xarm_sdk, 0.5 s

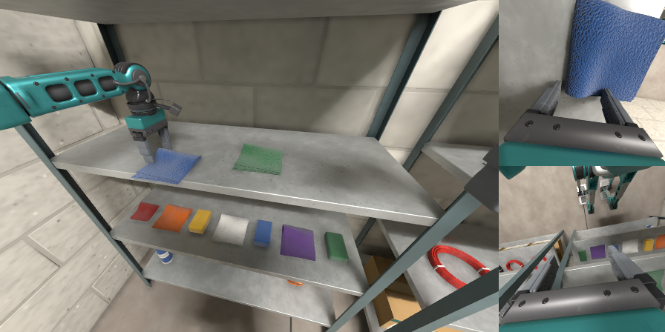R 260 -200 1146, 0 0 -100, 0 100 0, 94. L 513 394 974, 0 0 -100, -100 0 0, 75. Camera 126 19 1234, 81 17 -57, 21 -98 0
right.set_servo_cartesian([260.2, -199.6, 1145.6, 180.0, 0.0, -180.0])
right.set_gripper_position(850)
left.set_servo_cartesian([513.3, 393.9, 974.2, 180.0, 0.1, -90.3])
left.set_gripper_position(678)

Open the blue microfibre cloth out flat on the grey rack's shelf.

right.set_servo_cartesian([260.2, -199.8, 1145.4, 180.0, 0.0, -180.0])
left.set_servo_cartesian([513.6, 393.3, 974.9, 180.1, 0.1, -90.3])
left.set_gripper_position(326)
